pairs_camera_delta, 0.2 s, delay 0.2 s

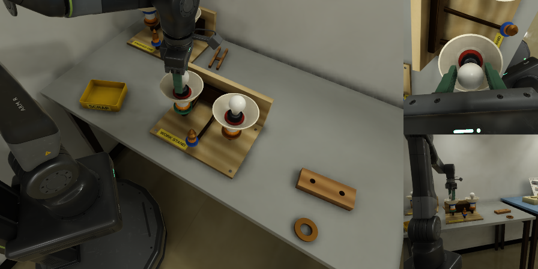R -56 -147 678, -2 56 83, -19 81 -56, 51. Camera 661, 2 -56 -83

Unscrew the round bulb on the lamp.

position x=+0 y=+0 z=+0 rotation rx=-1.3 ry=+28.8 rz=+42.3
